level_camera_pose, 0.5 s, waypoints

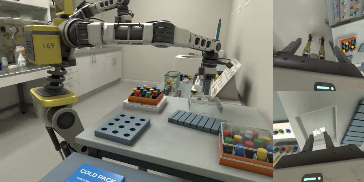R 338 248 875, 0 100 0, -21 0 -98, 35. L -84 11 1218, 0 100 0, 64 0 -77, 110. Base. Camera 337, 1 28 96, 100 -3 0
R585562469500600500479500402035 L479503555500600500564500423110 B500500500

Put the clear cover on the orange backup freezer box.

R584569468500600500478500402035
